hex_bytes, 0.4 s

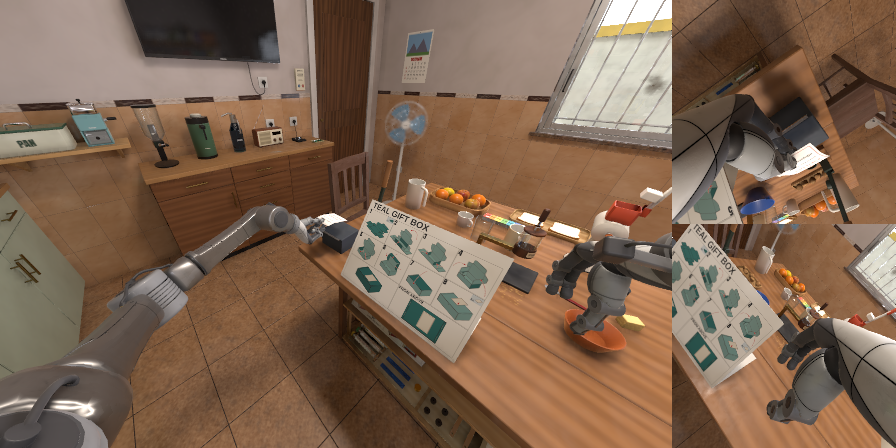R 353 288 220, 0 100 0, 43 0 90, 53, tips 13 16 134, 25 86 136, 7 85 135, -11 43 71. L -56 458 722, 70 3 71, 2 -100 2, 0, tips 17 -42 135, 26 -53 135, 6 -55 134, -11 -47 60. Base. Head 15 32. Camera 612, 0 54 84, 100 0 0

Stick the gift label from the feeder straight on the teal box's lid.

8008008008008008007CC8008008008008008008008008008008008008008147FC800800800FFF800800800800800800800800800800800800800800800800800
